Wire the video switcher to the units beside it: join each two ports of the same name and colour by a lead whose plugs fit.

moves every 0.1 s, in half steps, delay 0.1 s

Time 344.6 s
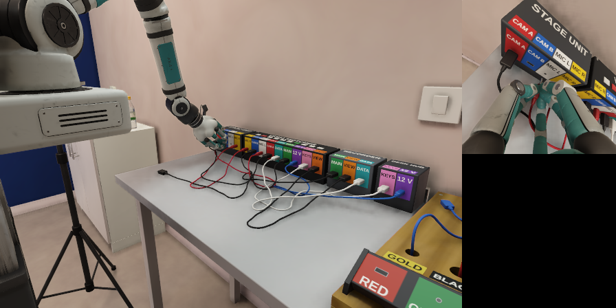C517 R489572522559566546542524413006t500490645i510496645m505507645r496514646l488492646e439438454

R510498506501504498500
R510494503
R506496501
R505498503
R505500503
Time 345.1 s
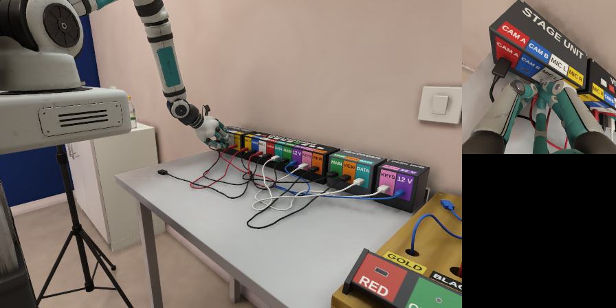C517 R491572524561565545540523411006t500491645i510496645m505507645r496514647l488492646e440439454

R508500502
R507498504
R505496503
hold
hold
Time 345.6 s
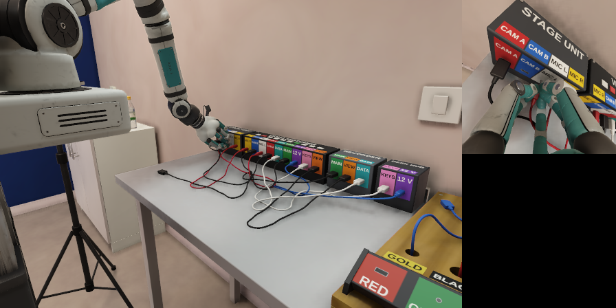C517 R492572525561565545540523411006t500491645i510496645m505507645r496514647l488493646e440439455

hold
Rt500510493i484506489m490487489r509480487l519510487
Rt500517488i475508481m485479480r514472478l528513478
R502498504t500518487i474509479m484478479r515471476l529514477
Rl528514477
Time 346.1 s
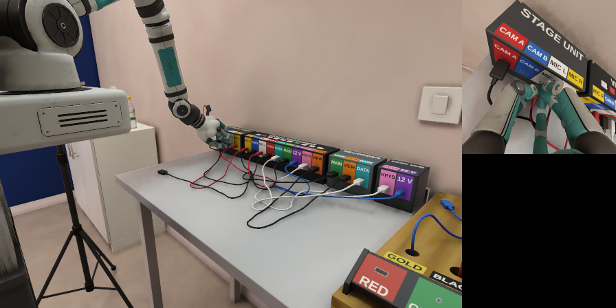C517 R492572525561565545540523411003t500492643i509497644m505506644r497513646l489492646e440439455

R502498504m484479479
R506498506
R509498508
R513498510
R515498514
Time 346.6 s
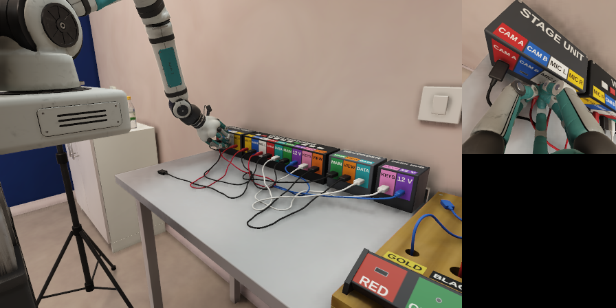C517 R493572525561565544540523411003t500493643i509497644m505506644r497513646l489492646e441440455

R517496515
R517496515
hold
hold
R517500515
